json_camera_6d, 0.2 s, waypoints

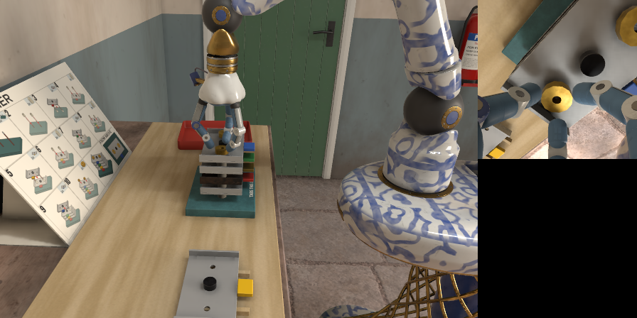R -36 -37 783, -2 89 45, 98 -8 20, 32, tips 0 -24 147, 21 12 147, -21 12 146. Base. Camera 487, 2 -89 -45
{"arm": {"position": [-0.036, -0.037, 0.783], "rotation": [-0.211, -0.441, 0.872, 0.977, -0.076, 0.199], "gripper": 0.032, "thumb": [0.000, -0.024, 0.147], "index": [0.021, 0.012, 0.147], "middle": [-0.021, 0.012, 0.146]}, "base": [0.000, 0.000, 0.000]}

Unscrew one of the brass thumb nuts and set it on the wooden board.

{"arm": {"position": [-0.036, -0.032, 0.786], "rotation": [-0.230, -0.439, 0.868, 0.973, -0.084, 0.215], "gripper": 0.027, "thumb": [0.000, -0.020, 0.147], "index": [0.018, 0.010, 0.147], "middle": [-0.018, 0.010, 0.146]}, "base": [0.000, 0.000, 0.000]}
